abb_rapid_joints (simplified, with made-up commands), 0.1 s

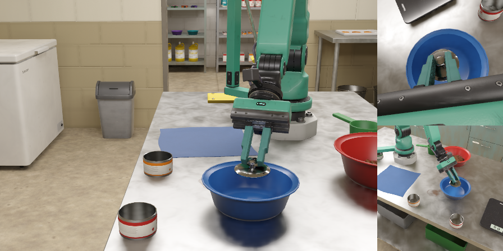R joints -28 19 136 -24 0, 423 223 97, 68 36 -64, 47 -88 0, 19. Camera 1061 731 413, -65 -70 -30, -73 68 -1
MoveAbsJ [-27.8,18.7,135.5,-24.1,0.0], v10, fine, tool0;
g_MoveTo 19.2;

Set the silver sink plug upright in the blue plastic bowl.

MoveAbsJ [-27.5,24.9,134.8,-29.6,-0.1], v300, fine, tool0;
g_MoveTo 0.0;
